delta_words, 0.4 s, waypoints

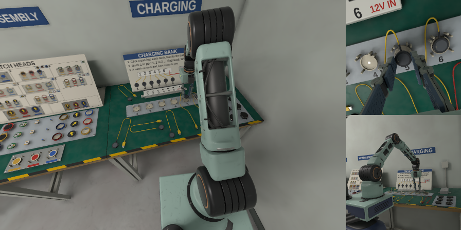R 91 586 622, 0 100 1, 97 0 25, 32. Base. Camera 650, 0 79 61, 100 0 0

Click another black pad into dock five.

R down 17 cw 1 close 6
